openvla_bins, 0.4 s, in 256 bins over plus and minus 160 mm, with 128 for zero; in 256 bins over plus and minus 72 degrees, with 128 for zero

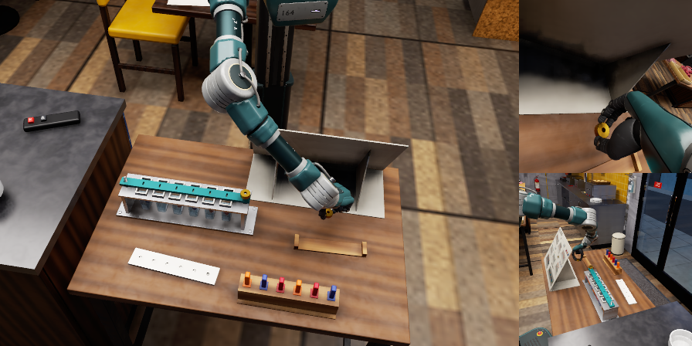R 193 108 1294, -4 66 75, 68 -53 50, 21, tips 15 27 124, 24 63 125, 6 64 125, -10 40 61, -21 39 55. Base. Camera 1099, 4 -66 -75

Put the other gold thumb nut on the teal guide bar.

62 91 95 130 87 81 16 128 131 127 128 126 128 128 127 128 128 128 126 127 128 126 128 128 128
